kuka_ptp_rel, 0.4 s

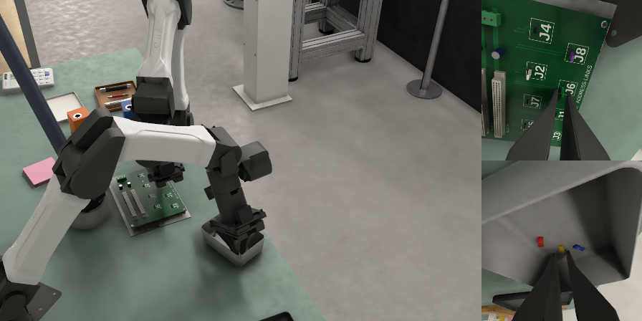R joints 54 39 76 61 120 83, 362 32 19, 43 -24 -87, 50 87 1, 12. L joints 68 -12 134 57 92 30, 108 136 36, 4 0 -100, 62 78 3, 10. Camera 720 -691 916, -34 70 -63, 90 44 0

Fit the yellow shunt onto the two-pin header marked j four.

R: PTP_REL {A1 0.00, A2 -0.03, A3 0.33, A4 -1.11, A5 0.00, A6 0.00}
R: GRIP(11.5)
